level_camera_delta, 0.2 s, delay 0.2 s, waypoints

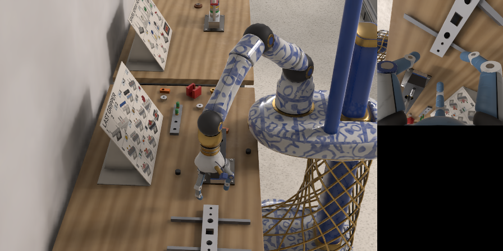R 47 1166 1238, 0 100 1, -100 0 7, 90, tips 0 -53 146, 46 26 146, -46 27 146. Base. Camera 2142, -1 60 80, 100 2 0

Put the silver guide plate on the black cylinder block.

R485540417499499501500t500500500i500500500m500500500 B500500500
